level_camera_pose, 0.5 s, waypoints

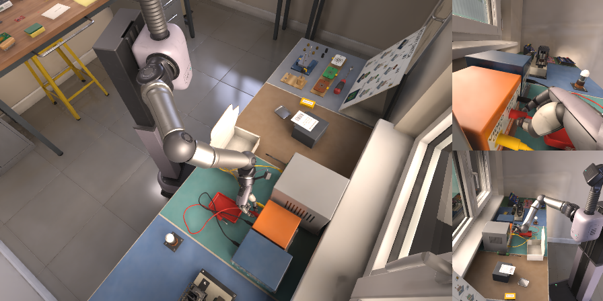R 63 946 286, 48 75 -46, -69 -1 -72, 2, tips 11 29 104, 13 49 106, 6 37 53, -9 37 47. Base. Camera 1003, -4 86 51, 100 4 0
R516737322548575454431499428002t500500500i500500500m500500500r500500500 B500500500

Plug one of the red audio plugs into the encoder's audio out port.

R517736320552575459433507426000t512530484i507469482
